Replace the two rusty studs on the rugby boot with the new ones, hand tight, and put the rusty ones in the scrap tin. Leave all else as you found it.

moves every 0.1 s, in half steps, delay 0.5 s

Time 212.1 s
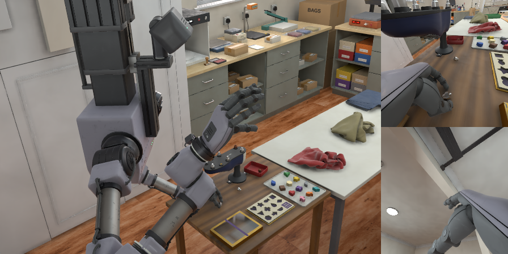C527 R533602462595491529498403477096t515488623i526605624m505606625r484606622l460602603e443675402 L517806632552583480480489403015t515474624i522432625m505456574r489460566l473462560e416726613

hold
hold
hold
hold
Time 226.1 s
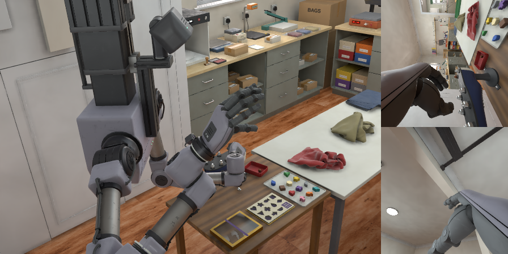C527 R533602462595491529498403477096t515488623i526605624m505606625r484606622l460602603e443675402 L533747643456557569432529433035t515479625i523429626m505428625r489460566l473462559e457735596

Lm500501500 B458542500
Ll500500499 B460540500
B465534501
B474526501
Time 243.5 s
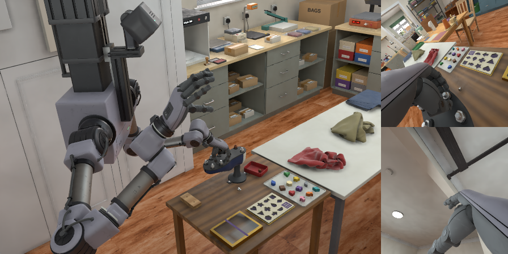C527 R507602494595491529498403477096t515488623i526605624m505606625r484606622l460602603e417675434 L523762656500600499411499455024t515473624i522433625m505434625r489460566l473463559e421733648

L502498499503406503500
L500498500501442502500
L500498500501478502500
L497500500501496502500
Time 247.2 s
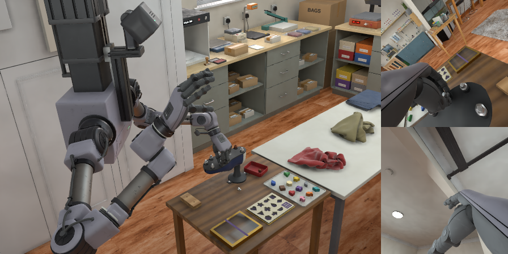C527 R508602494595491529497403477096t515488623i526605624m505606625r484606622l460602603e417675434 L522762656500600501460499592009t515466624i521441625m505442625r488458556l472461551e435712686

L499500498501520502500
L499500498
hold
Lt501484495i499508497m500507497l500499500
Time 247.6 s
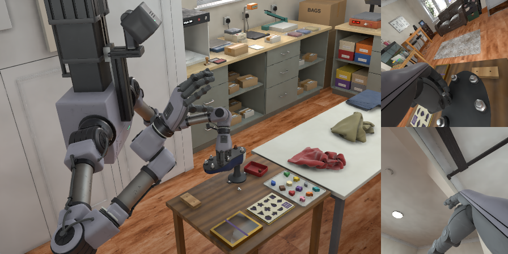C527 R508602494595491529497403477096t515488623i526605624m505606625r484606622l460602603e417675434 L522762656501600499532501595009t515466624i521441625m505442625r488458556l472461551e452717674

L499500498501498502500t500495498i500503499m500502499
L499500498501496502500t500501500i500499500m500499500l500501500
L499500498500494500500l500501500
L500500500500494500500i500499500m500499500
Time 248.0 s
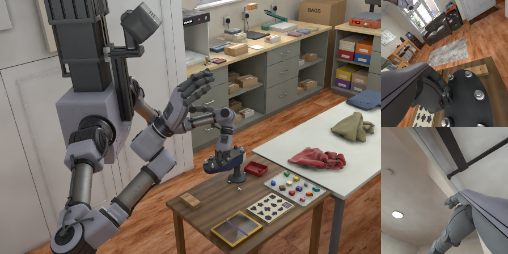C527 R508602494595491529498403477096t515488623i526605624m505606625r484606622l460602603e417675434 L522762656500600499536500593009t515466624i521441625m505442625r488458556l472461551e455717671

L500500500500496500500t500500499i500499500m500499500
L500500500500490500500t500502500i500497500m500497500
L500500500500462500500t500505500i501494500m500493500r500501503l500501502
L500500500502430499500t500505500m500494500r500501505l500501505
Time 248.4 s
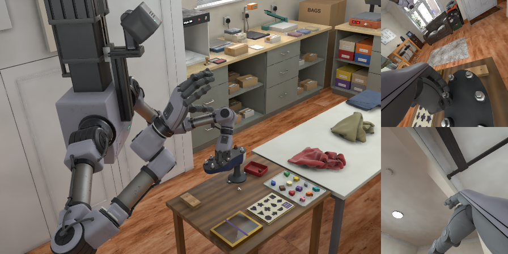C527 R508602494595491529498403477096t515488623i526605624m505606625r484606622l460602603e417675434 L522762656500600500533500594013t515469624i522440625m505441625r488458556l473461551e454717672

L497502500500404500500t500502500r500501505
L499502498500386500500r500501506l500501505
L499500498500378500500r500501505l500500504
L500500497499380498500r500501504l500500503
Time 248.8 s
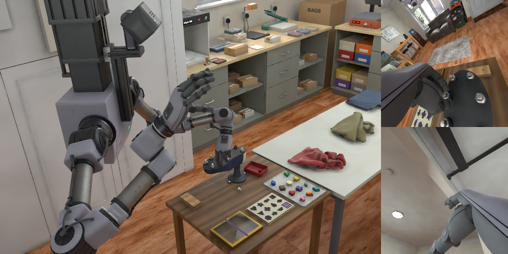C527 R508602494595491529498403477096t515488623i526605624m505606625r484606622l460602603e417675434 L522762656500600500522500598019t515471624i522437625m505437625r488458557l473461551e451716675

L502500496499380496500
L502500496499378496500
L502498496500378497500
L503498497502376499500
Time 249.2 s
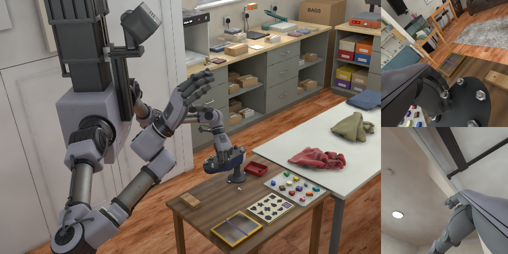C527 R507602494595491530498403477096t515488623i526605624m505606625r484606622l460602603e418675434 L522762656498600501449498586024t515473624i522434625m505434625r489460564l473463558e432712686

L503500500502378499500
L501500502503378500500
L501500502503376500500
L503500497503380500500
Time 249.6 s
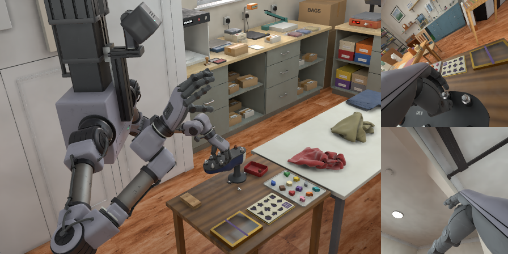C527 R507602494595491529498403477096t515488623i526605624m505606625r484606622l460602603e417675434 L522762655499600499400499506024t515473624i522434625m505434625r489460566l473462559e419723673

L502500499503378500500
L500498500503382503500
L500498500503392503500
L500498500504406502500
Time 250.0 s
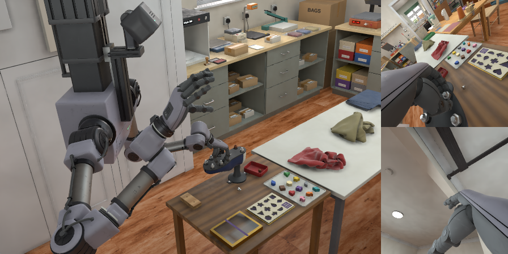C527 R507602494595491529498403477096t515488623i526605624m505606625r484606622l460602603e417675434 L523762656500600499431499428024t515473624i522434625m505434625r489460566l473462559e425735640

L500498500503442500500
hold
hold
hold
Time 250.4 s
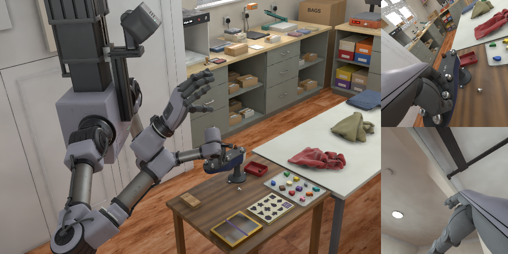C527 R508602494595491529497403477096t515488623i526605624m505606625r484606622l460602603e417675434 L523762656501600499503499400024t515473624i522434625m505434625r489460566l473462559e442734626

Lt500499500i500502500m500501500
Lt500496500i500505500m500505500
hold
Lt500496500i500505500m500505500
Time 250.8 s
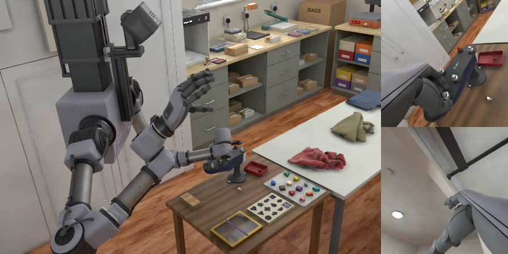C527 R507602494595491529498403477096t515488623i526605624m505606625r484606622l460602603e417675434 L523762656501600500520500402024t515473624i522434625m505434625r489460566l473462559e448732625

Lt500497500i500505500m500505500
Lt500497500i500505500m500505500
Lt500499500i500501500m500499500
Lt501493498i500504498m500503498r500500499
Lt502484495i499508497m500507497r500500497l500500497
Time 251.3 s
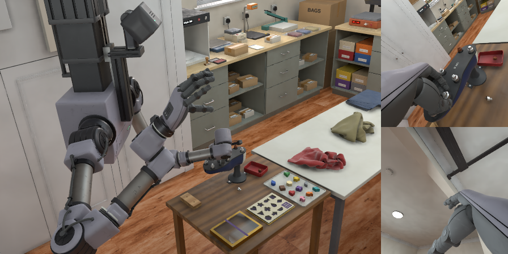C527 R507602494595491529498403477096t515488623i526605624m505606625r484606622l460602603e417675434 L523762656500600500520500402016t515470624i522438625m505438625r489460566l473462559e449732625

Lt502482494i499510496m500509496
L500500500498504501500t501486496i499508497m500507497r500500497
L500500500498530501500i499509497m500507497r500500497l500500498
L500500500500560500500l500500498
L499500498500588500500t501486495r500500497l500500498
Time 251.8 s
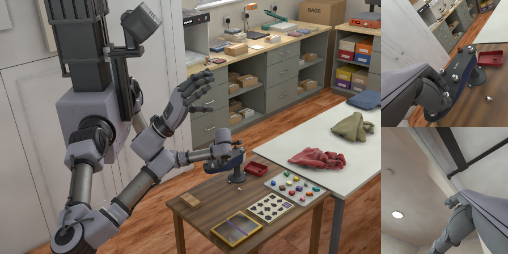C527 R507602494595491529498403477096t515488623i526605624m505606625r484606622l460602603e417675434 L523762656500600500520500402010t515467624i522441625m505441625r489460564l473462558e449732625

L499500498500602500500t501485495m500508497l500499498
L499500498500608500500t502483494i499510497m500509496r500499497l500499498
L499500498499612498500t502481493i499511496m500510496l500499498
L500500500499610498500t502480492i499512496m500510495r500499498l500499498
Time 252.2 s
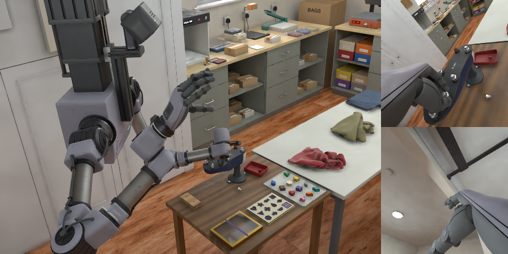C527 R507602494595491529498403477096t515488623i526605624m505606625r484606622l460602603e417675434 L523762656500600500492500400010t515466624i521441625m505441625r489460561l473462555e444733626

L498500501499610498500r500499499
L497500500499612498500i499511496r500499499l500499499
L497500500497610500500
L498500501497610500500
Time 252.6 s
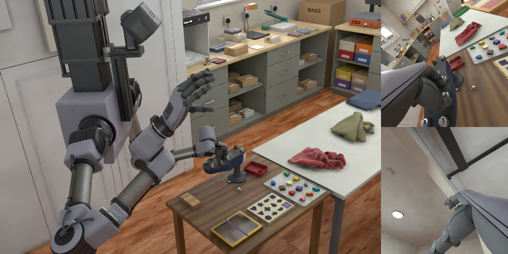C527 R508602494595491530498403477096t515488623i526605624m505606625r484606622l460602603e418675434 L523762655499600500425499434009t515466624i521442625m505442625r488459557l473461552e427735635

L498500501498610501500
L498500501498612501500
L498500501497612500500
L498500501497608500500
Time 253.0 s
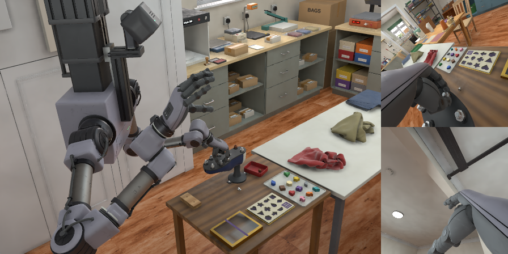C527 R507602494595491530498403477096t515488623i526605624m505606625r484606622l460602603e418675434 L523762655500600501400500498009t515466624i521442625m505442625r488458556l472460551e419728664

L500500503498610501500
L501500502498610501500
L501498502498610501500
L500498500498598501500
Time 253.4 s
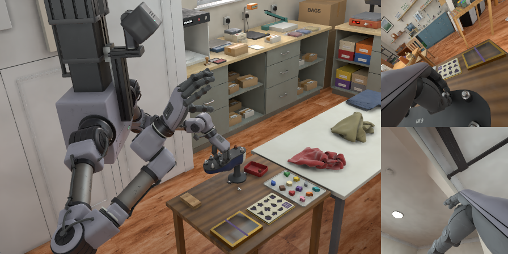C527 R508602494595491529498403477096t515488623i526605624m505606625r484606622l460602603e417675434 L522762656500600501435499576009t515466624i521442625m505442625r488458556l472460551e426713686

L500498500500582503500t500480493r500499499
L502498499500552503500
hold
hold
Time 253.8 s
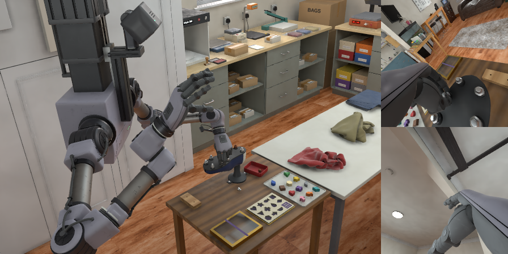C527 R507602494595491529497403477096t515488623i526605624m505606625r484606622l460602603e417675434 L522762656501600500506500600009t516466624i521442625m505442625r488458556l472460551e444715680

hold
Lt501484494i499508497m500507497
L502498499500496500500t500494498i500503499m500502499
L502498499500494500500t500501500i500499500m500499500
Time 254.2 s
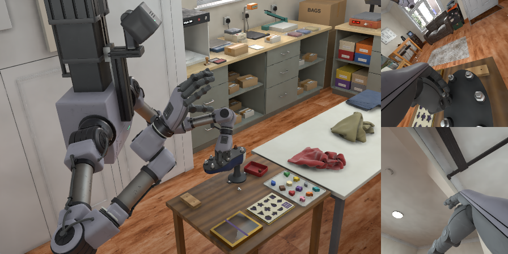C527 R507602494595491529498403477096t515488623i526605624m505606625r484606622l460602603e417675434 L522762656500600499536500593009t515467624i521442625m505442625r488457555l472460551e455717671

L502500499500494500500
L502500499500496500500i500499500m500499500
L500500500500490500500t499500500i500499500m500499500
L500500500500462500500t500502500i500497500m500497500
L500500500501430502500t500505500i501493500m500494500r500501503l500501502
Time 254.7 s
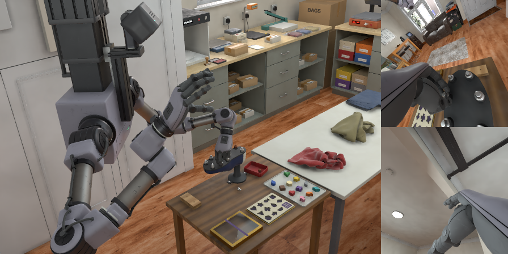C527 R507602494595491529498403477096t515488623i526605624m505606625r484606622l460602603e417675434 L522762656500600500534500594012t515468624i521442625m505441625r488457555l472460551e454717672

L498500501501404502500t500505500r500503506l500502505
L500500500500386500500t500502500r500502508l501502506
L499500498499378498500i500499500r500502506l500501505
L499500496500378497500t500499500r500500504l500500503
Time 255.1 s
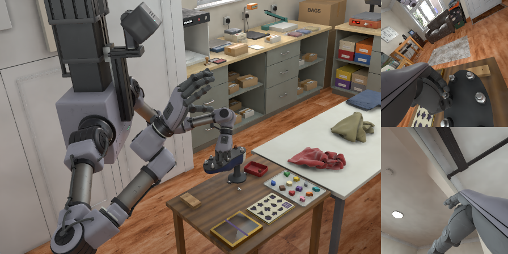C527 R508602494595491529498403477096t515488623i526605624m505606625r484606622l460602603e417675434 L522762656500600500527500596015t515470624i522440625m505440625r488457555l472460551e451716675

L502500496500380497500t500499500m500499500r500500503l500500502
L502500496500380497500
L502500499500378497500
L502500499502378499500
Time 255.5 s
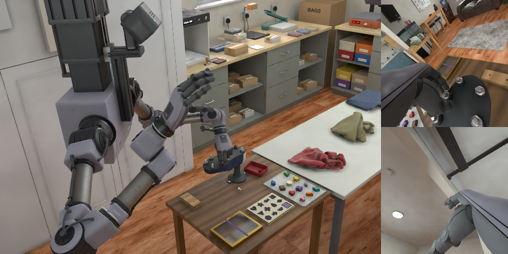C527 R508602494595491530498403477096t515488623i526605624m505606625r484606622l460602603e418675434 L522762656499600501459499591025t515474624i522433625m505434625r489460562l473462557e433712686

L503500500502378499500
L502500499503378500500
L500500500503378500500
L500500500504376502500
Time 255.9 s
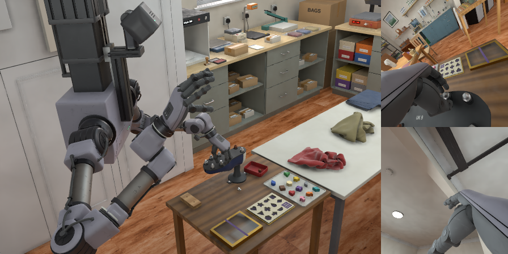C527 R507602494595491529498403477096t515488623i526605624m505606625r484606622l460602603e417675434 L522762655499600499402499517024t515473624i522434625m505434625r489460566l473462559e419723673

L501500502504378502500
L503498500503378503500
L502498499501390502500
L500498500504406502500
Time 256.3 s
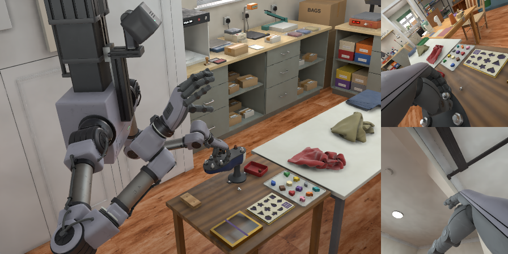C527 R507602494595491529498403477096t515488623i526605624m505606625r484606622l460602603e417675434 L523762656500600498423499436024t515473624i522434625m505433625r489460566l473462559e425735640

L498500501503442503500
L500500500501476502500
hold
L497500500
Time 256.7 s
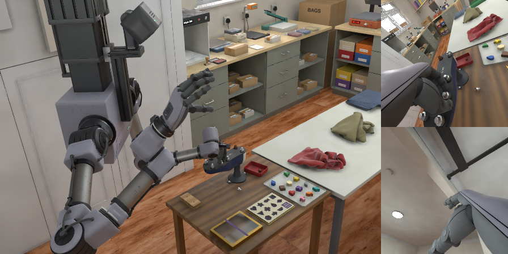C527 R508602494595491529497403477096t515488623i526605624m505606625r484606622l460602603e417675434 L523762656501600499495499400024t515473624i522434625m505433625r489460566l473462559e442734626

Lt500499500i500502500m500501500
Lt500495500i499505500m500504500
Li499505500
Lt500496500i499506500m500504500
